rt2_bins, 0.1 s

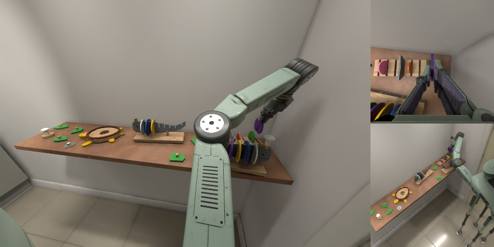R 902 -7 168, 41 20 -89, 45 -89 0, 5. Base. Head 30 28. Camera 235 45 426, 77 45 -46, 50 -86 0

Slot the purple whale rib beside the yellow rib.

0 120 144 132 128 128 128 255 128 128 128 128 128
